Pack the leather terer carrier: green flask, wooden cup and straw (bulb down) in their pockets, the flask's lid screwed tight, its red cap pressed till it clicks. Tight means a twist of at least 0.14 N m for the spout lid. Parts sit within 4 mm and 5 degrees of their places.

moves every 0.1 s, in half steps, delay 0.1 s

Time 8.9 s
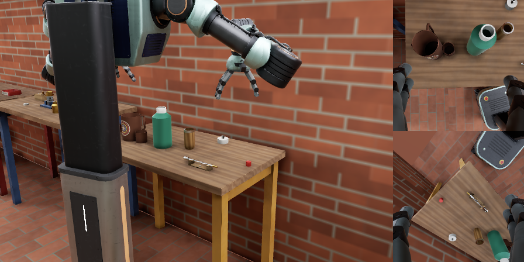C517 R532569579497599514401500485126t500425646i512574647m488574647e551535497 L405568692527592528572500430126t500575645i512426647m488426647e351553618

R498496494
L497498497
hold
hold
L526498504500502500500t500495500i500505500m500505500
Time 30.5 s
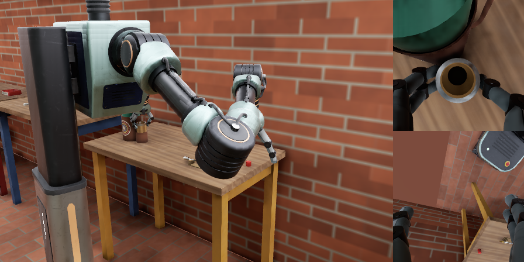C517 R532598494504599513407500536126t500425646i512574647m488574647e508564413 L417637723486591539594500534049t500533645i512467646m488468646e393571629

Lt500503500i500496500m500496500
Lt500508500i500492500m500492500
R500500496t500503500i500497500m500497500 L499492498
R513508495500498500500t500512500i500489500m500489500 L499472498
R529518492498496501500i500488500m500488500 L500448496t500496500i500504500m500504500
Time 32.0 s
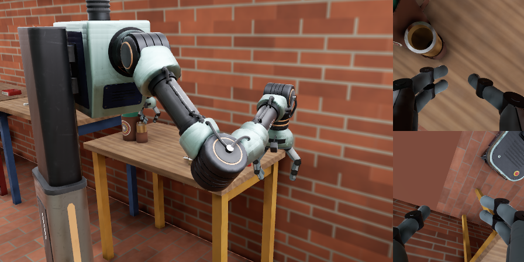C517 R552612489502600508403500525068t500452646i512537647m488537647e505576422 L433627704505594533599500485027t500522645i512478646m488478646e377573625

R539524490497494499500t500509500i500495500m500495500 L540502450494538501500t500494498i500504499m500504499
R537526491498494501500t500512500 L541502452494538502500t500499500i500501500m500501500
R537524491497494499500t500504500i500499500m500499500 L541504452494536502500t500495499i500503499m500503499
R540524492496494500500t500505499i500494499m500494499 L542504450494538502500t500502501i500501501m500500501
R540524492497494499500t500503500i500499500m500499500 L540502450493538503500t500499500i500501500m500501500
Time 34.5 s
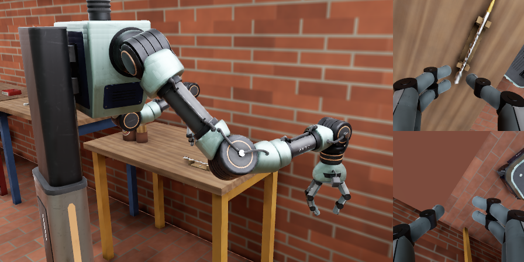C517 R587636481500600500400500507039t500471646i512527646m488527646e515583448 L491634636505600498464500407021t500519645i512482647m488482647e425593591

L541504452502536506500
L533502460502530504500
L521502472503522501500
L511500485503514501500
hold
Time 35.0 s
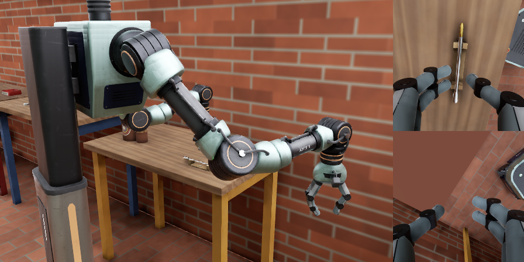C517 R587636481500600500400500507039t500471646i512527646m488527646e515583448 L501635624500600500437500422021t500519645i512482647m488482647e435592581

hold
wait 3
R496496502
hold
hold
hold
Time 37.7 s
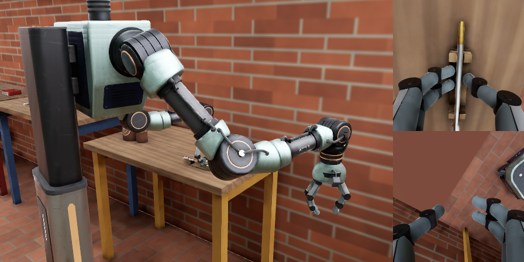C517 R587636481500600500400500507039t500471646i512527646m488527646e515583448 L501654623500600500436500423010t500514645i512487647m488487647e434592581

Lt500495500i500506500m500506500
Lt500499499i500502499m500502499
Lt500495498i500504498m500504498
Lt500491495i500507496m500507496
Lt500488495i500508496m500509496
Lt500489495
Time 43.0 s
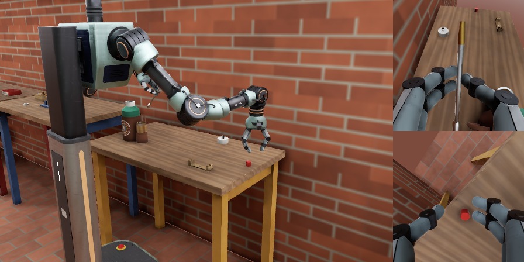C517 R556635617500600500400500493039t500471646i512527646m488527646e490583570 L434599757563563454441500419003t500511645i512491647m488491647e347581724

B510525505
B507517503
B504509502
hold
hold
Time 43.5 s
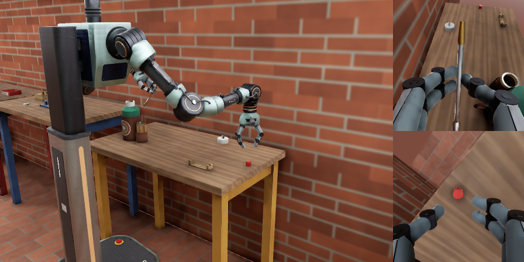C517 R552635629500600500400500492039t500471646i512527646m488527646e486583584 L428599768563563455442500418003t500511645i512491647m488491647e340581735

hold
hold
hold
L496500502
hold
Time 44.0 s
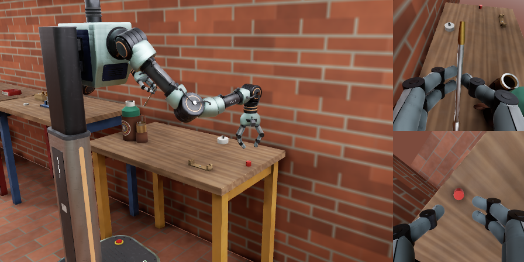C517 R552636628500600500400500492039t500471646i512527646m488527646e486583584 L429599767563564455442500418003t500511645i512491647m488491647e341581735

hold
hold
L473494494494500492500
L444490491488502483500
L424490489484504477500
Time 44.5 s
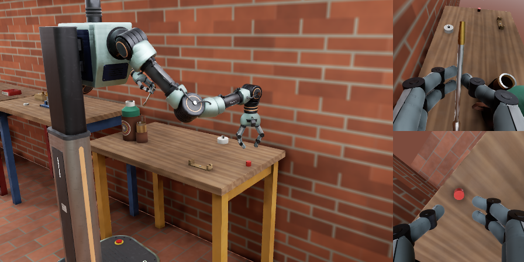C517 R553636629500600500400500492039t500471646i512527646m488527646e486583584 L426598766565560453442500418003t500511645i512491647m488491647e337581736

L417492483481504471500
L417500479479504470500
L417506474479504470500
L421510473479502472500
L422514470479502472500
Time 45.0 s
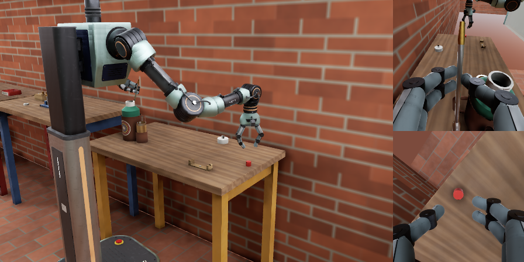C517 R552635629500600500400500492039t500471646i512527646m488527646e486583584 L403598762576532443439500420003t500511645i512491647m488491647e312571733

L421516468479504472500
L424514469479504472500
L440510476484504478500
L457508481489502485500
L477504488494502492500
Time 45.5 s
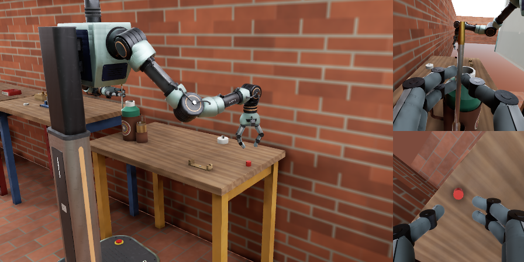C517 R552635629500600500400500492039t500471646i512527646m488527646e486583584 L385601755578504438438500422003t500511645i512491647m488491647e303568728

L492500492497502497500
L498498496
hold
hold
hold
L513502490499500498500
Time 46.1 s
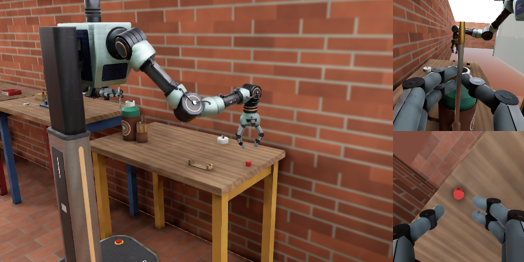C517 R552635629500600500400500492039t500471646i512527646m488527646e486583584 L383602754578500437437500422003t500511645i512491647m488491647e303569726

L524508481
L523514484499500498500
L513518490
L504522494
L499524498
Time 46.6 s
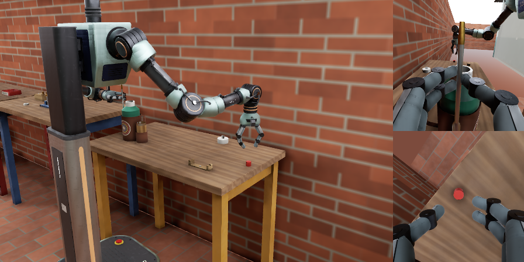C517 R552636629500600500400500492039t500471646i512527646m488527646e486583584 L387605751578498437437500422003t500511645i512491647m488491647e306574724

L499530498
L499540498
L497546499
L497548499
L499542498
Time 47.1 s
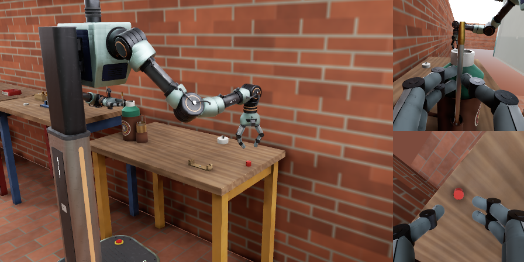C517 R552636629500600500400500492039t500471646i512527646m488527646e486583584 L387616751578498437437500422003t500511645i512491647m488491647e313581723

L499536498
L499534498
L499532498
L499532498
L499528498
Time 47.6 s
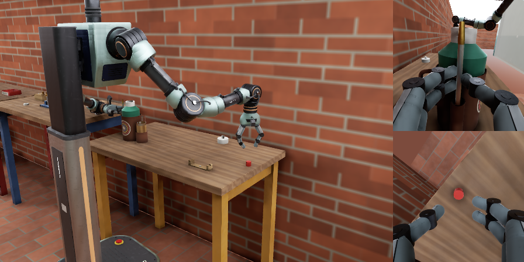C517 R552635629500600500400500492039t500471646i512527646m488527646e486583584 L387626751578498437437500422003t500511645i512491647m488491647e322585723

L500520496503500501500
L500510496503500503500
L501502497503500503500
L499500498
hold
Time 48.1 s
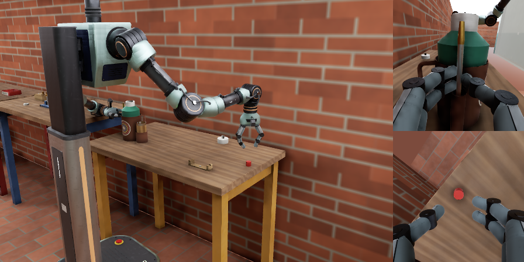C517 R552635628500600500400500492039t500471646i512527646m488527646e486583584 L388630751578500437437501422003t500511645i512491647m488491647e325587723

hold
L497496499t500492497i500506497m500506497
L497494499t500497499i500502499m500502499
L499494498498500501500t500501500i500499500m500499500
Lt500502500i500498500m500498500
L499498498500500500500t500503500i500497500m500497500
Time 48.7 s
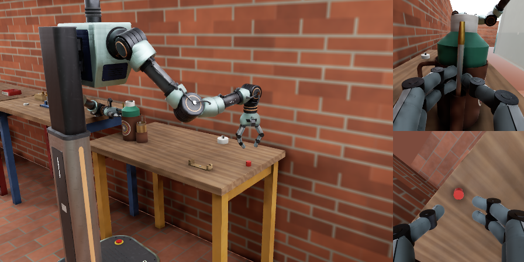C517 R552636629500600500400500492039t500471646i512527646m488527646e486583584 L387630751578501437437500422005t500512645i512490647m488490647e324586723

Lt500504500i500496500m500496500
Lt500506500i500493500m500493500
Lt500504500
hold
hold
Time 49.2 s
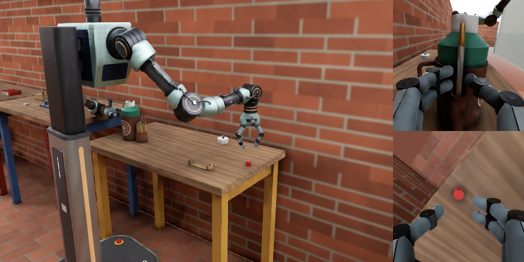C517 R552636629500600500400500492039t500471646i512527646m488527646e486583584 L388630751578501437437500422018t500518645i512484647m488484647e324586723

hold
R499514503 L478498514
R500528504 L459496531503500501500t500504500i500496500m500496500
R501526506 L460486539508494509500t500513500i500488500m500488500
R500520504 L470474537514490518500t500520500i500480500m500480500
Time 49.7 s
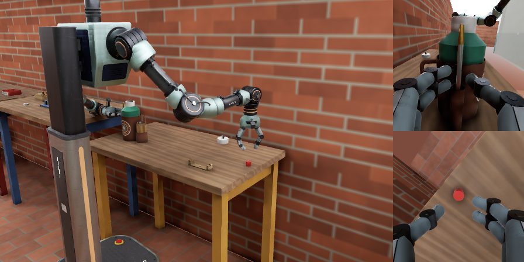C517 R552639629500600500400500492039t500471646i512527646m488527646e486584586 L383630754578501437437500422021t500519645i512481647m488481647e325585726

R498510501 L482464525516488523500t500525500i500475500m500475500
R497504499 L496462517517488525500
R499500498 L505472507512492517500
L504484505502500506500
L484498494493508490500
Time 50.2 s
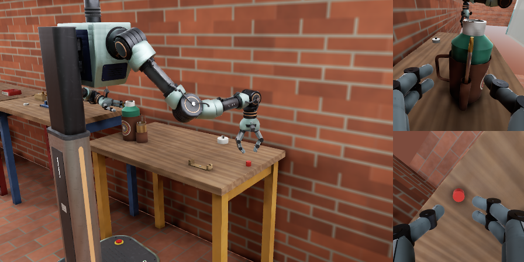C517 R552642630500600500400500492039t500471646i512527646m488527646e485584587 L380623761581524446445500417075t500547646i512455647m488455647e307574726

L462502482487512479500
L455500476484512478500
L460496478488510483500
L476496484494506492500
hold
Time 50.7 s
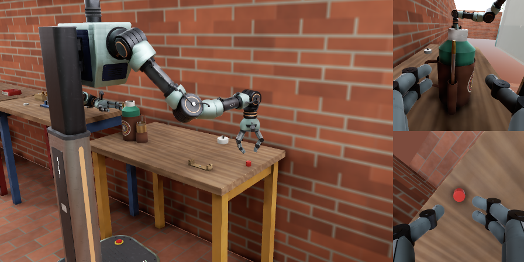C517 R552642630500600500400500492039t500471646i512527646m488527646e485584587 L372622758578508438438500422077t500548645i512454647m488454647e313578726

L498498496499502498500
hold
L499498498500500500500
hold
hold
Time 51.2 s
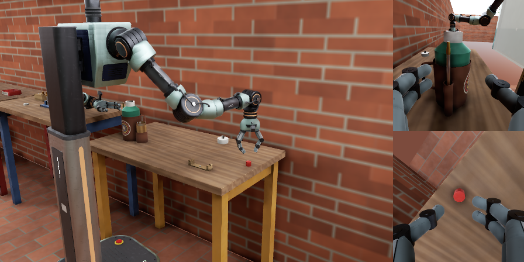C517 R553642630500600500400500492039t500471646i512527646m488527646e485584587 L371622757577506437437500423077t500548645i512454647m488454647e314578727

R499498498
hold
R501498497
hold
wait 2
R499520498
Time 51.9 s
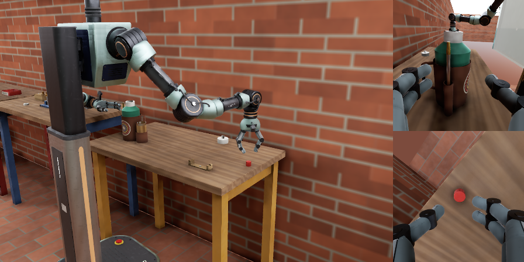C517 R553642630500600500400500492039t500471646i512527646m488527646e485584587 L371622757577506437437500423077t500548645i512454647m488454647e314578727

R499542498
R497550499
R497546499
R498538496499500498500
R499530498t500504500i500497500m500497500
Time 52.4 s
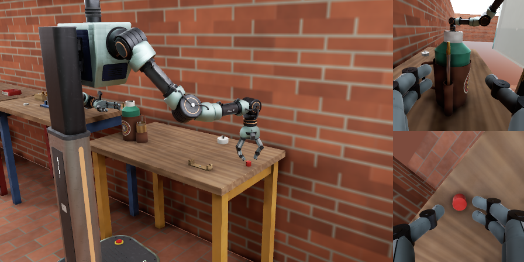C517 R553652630500600500400500492039t500471646i512527646m488527646e484585590 L371622757577506437437500423077t500548645i512454647m488454647e314578727

R499518498t500512500i500489500m500489500
R499506498t500512500
Rt500512500i500489500m500489500
Rt500503499i500498500m500498500
Rt500509496i500494498m500493498
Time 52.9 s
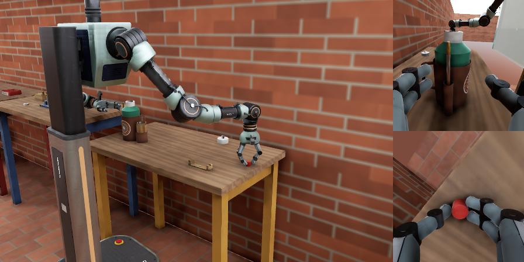C517 R553657630500600500400500492018t500483646i512517646m488518646e483586592 L371622757577506437437500423077t500548645i512454647m488454647e314578727

Rt500517492i500488495m500487495
R499494498t500521490i500485494m500484493 L503500501501500502500
R496474502t500519491i500485494m500484493 L522500517506498508500
R494454511500502500500t500519491i500484494m500483493 L543500534513496516500
R485444537501508502500 L561500546518494523500
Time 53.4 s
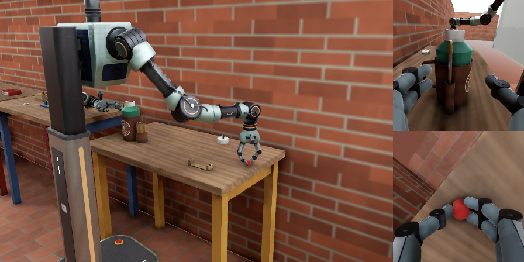C517 R552654630501600500400501492013t500486644i512516646m488516646e483586591 L373622759577509437437500422077t500548645i512454647m488454647e314578727

R475444565501514502500 L573500549521494528500
R470450582500516500500 L578500545521494530500
R469454589500518500500 L580500540521492530500
R466458588498518501500 L578500530521492528500
R467456586500516500500 L579498523521492528500
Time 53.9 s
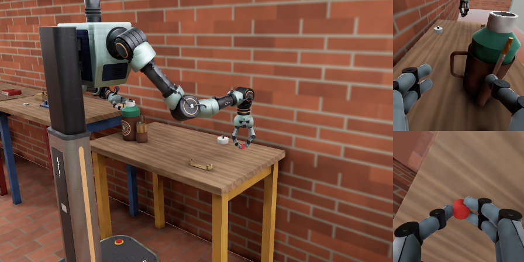C517 R547641648500600500400500504013t500486644i512515646m488516646e482587601 L393624771574539446441500419077t500548645i512454647m488454647e320578732

R466452588501516502500 L584498519521492530500
R468454583501514502500 L583498512520492531500
R467450586500514500500 L586500507520490531500
R470450582500514500500 L581502502518492532500
R470446582500512500500 L579502497518492532500
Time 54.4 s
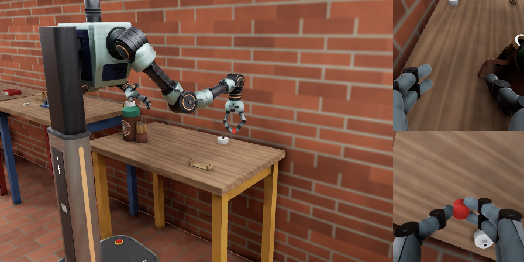C517 R538628672500600499402500519013t500486644i512515646m488516646e479584621 L415625776563567461448500415077t500548645i512454647m488454647e334583732

R467446581500512500500 L577506493518492532500
R467442581502512499500 L573512488518490532500
R468442577502510499500 L566514487518490532500
R466436578501510502500 L564518481518492532500
R465438571501510502500 L559522479516492532500
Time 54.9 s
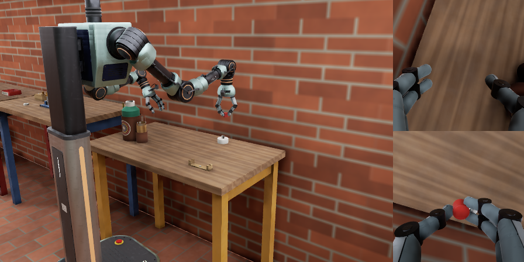C517 R530613695500600500405500530013t500486644i512515646m488516646e476575640 L436628774543588478455500411077t500548645i512454647m488454647e359589727

R463434572500510500500 L557526476515492535500
R463432570500510500500 L554528475515492535500
R462430568502510499500 L549530473514492533500
R463432566502510499500 L547530471515492530500
R471448549500508500500 L534522477513494525500
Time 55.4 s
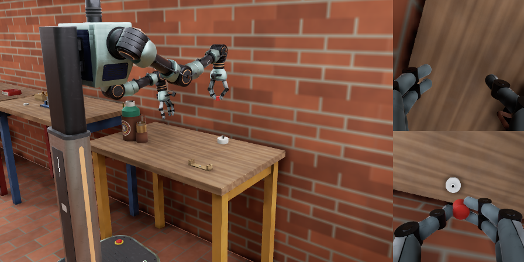C517 R521596716499600500408500539013t500486644i512515646m488516646e473559655 L451636768515599493461499408077t500548645i512454647m488454647e385587716

R478460535500506500500 L524516481509496520500
R487480516 L511508489505496511500
R493490505 L502502495
L499500498
hold
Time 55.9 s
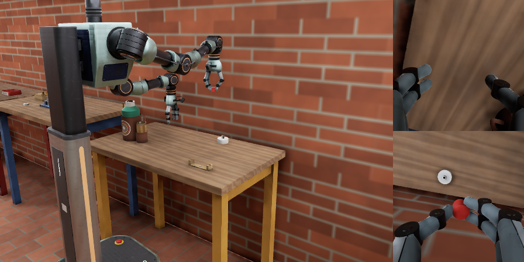C517 R517588725500600499410500543013t500486644i512515646m488516646e473548661 L456641764500600500465500406077t500548645i512454647m488454647e395583712

R498498496
hold
hold
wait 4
B501497496
B506490484
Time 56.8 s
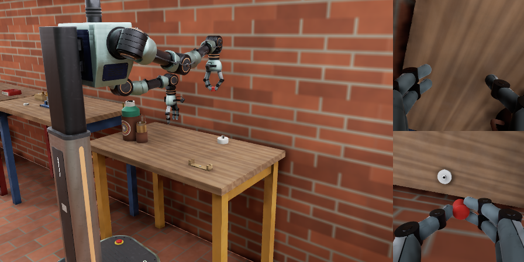C517 R517587725500600500410500543013t500486644i512515646m488516646e473548661 L456641764500600500465500406077t500548645i512454647m488454647e395583712

R499498494 B511479466
Rt500518492m500483493 B516469451
B519461440
B521458435
B520459435
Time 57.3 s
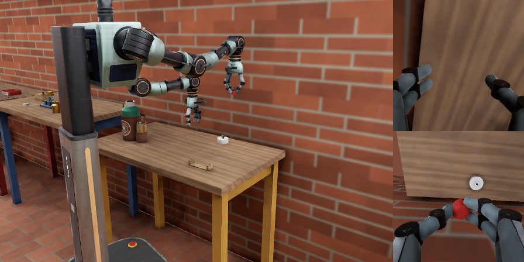C517 R547588695500600499418500557013t500485644i512515646m488516646e490549642 L494641744500600500450500413077t500548645i512454647m488454647e420582704

B518463440
B514471452
B510480466
B505491484
hold
